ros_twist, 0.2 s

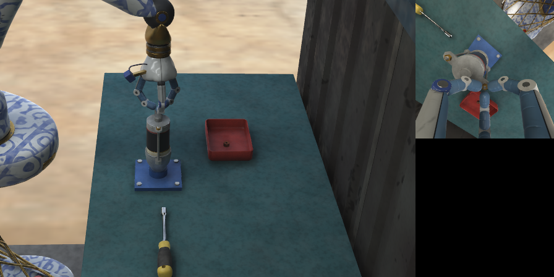R 477 166 181, 5 -10 -99, -56 82 -11, 13, tips 0 -14 132, 12 7 133, -13 7 132. Base. Camera 1089 -1169 1113, -28 77 -57, 93 36 4

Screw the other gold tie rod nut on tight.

twist: {linear: {x: 0.000, y: -0.003, z: -0.001}, angular: {x: -0.06, y: 0.21, z: 2.18}}
gripper: {position: 0.013}
thumb: {thumb_x: 0.000, thumb_y: 0.000, thumb_z: 0.000}
index: {index_x: 0.000, index_y: 0.000, index_z: 0.000}
middle: {middle_x: 0.000, middle_y: 0.000, middle_z: 0.000}
cmd_vel: {linear: {x: 0.000, y: 0.000}, angular: {z: 0.00}}
